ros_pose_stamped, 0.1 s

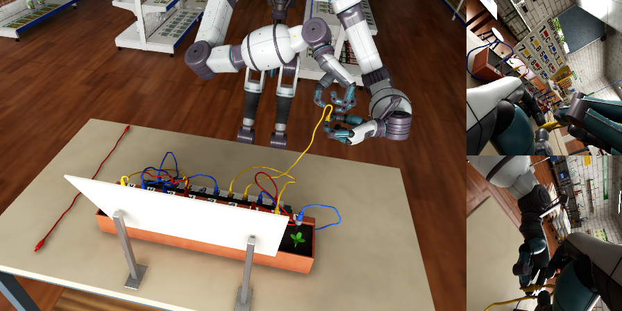R 645 243 275, 62 -15 -77, 25 97 1, 12, tips 24 35 133, 26 81 135, 8 54 93. L 646 235 229, -25 -97 1, -96 25 11, 0, tips 24 -46 132, 28 -72 135, 9 -56 79. Base. Camera 1589 101 861, -74 -13 -66, -21 98 4
right_pose: {position: {x: 0.6453, y: 0.2427, z: 0.2752}, orientation: {x: 0.118, y: 0.934, z: -0.039, w: 0.336}}
right_gripper: {position: 0.0122}
right_thumb: {thumb_x: 0.0244, thumb_y: 0.0349, thumb_z: 0.1330}
right_index: {index_x: 0.0260, index_y: 0.0810, index_z: 0.1351}
right_middle: {middle_x: 0.0084, middle_y: 0.0540, middle_z: 0.0926}
left_pose: {position: {x: 0.6458, y: 0.2350, z: 0.2291}, orientation: {x: 0.463, y: -0.532, z: 0.402, w: 0.585}}
left_gripper: {position: 0.0000}
left_thumb: {thumb_x: 0.0243, thumb_y: -0.0460, thumb_z: 0.1322}
left_index: {index_x: 0.0277, index_y: -0.0716, index_z: 0.1352}
left_middle: {middle_x: 0.0088, middle_y: -0.0561, middle_z: 0.0785}
base: {forward: 0.0000, left: 0.0000, turn_left: 0.000}

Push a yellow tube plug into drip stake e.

right_pose: {position: {x: 0.6455, y: 0.2428, z: 0.2751}, orientation: {x: 0.117, y: 0.934, z: -0.038, w: 0.335}}
right_gripper: {position: 0.0111}
right_thumb: {thumb_x: 0.0244, thumb_y: 0.0355, thumb_z: 0.1330}
right_index: {index_x: 0.0260, index_y: 0.0812, index_z: 0.1350}
right_middle: {middle_x: 0.0084, middle_y: 0.0540, middle_z: 0.0928}
left_pose: {position: {x: 0.6457, y: 0.2345, z: 0.2289}, orientation: {x: 0.463, y: -0.533, z: 0.401, w: 0.584}}
left_thumb: {thumb_x: 0.0251, thumb_y: -0.0490, thumb_z: 0.1313}
left_index: {index_x: 0.0281, index_y: -0.0656, index_z: 0.1323}
left_middle: {middle_x: 0.0088, middle_y: -0.0562, middle_z: 0.0786}
base: {forward: 0.0001, left: -0.0001, turn_left: 0.000}
